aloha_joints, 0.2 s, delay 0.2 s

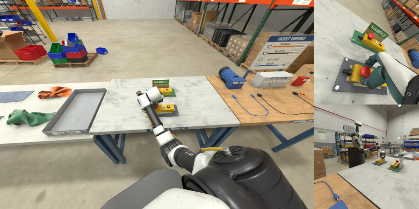R joints 27 3 88 -21 -85 38, 554 -315 75, 1 1 -100, 75 -67 0, 33, tips 15 22 124, 24 69 126, 6 70 125, -10 42 56, -22 42 51. Torso joints 423. Base. Head -30 45. Camera 65 -44 648, 61 -35 -71, -50 -87 0
[0.466, 0.048, 1.529, -0.359, -1.480, 0.661, 0.34, 0.015, 0.022, 0.124, 0.024, 0.069, 0.126, 0.006, 0.070, 0.125, -0.010, 0.042, 0.056, -0.022, 0.042, 0.051, 0.423, 0.000, 0.000, 0.000, -0.524, 0.786]

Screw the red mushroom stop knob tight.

[0.696, -0.046, 1.087, -0.694, -1.769, 1.486, 0.19, 0.017, 0.031, 0.122, 0.023, 0.063, 0.125, 0.006, 0.065, 0.124, -0.010, 0.042, 0.056, -0.021, 0.042, 0.052, 0.423, 0.000, 0.000, 0.000, -0.521, 0.786]
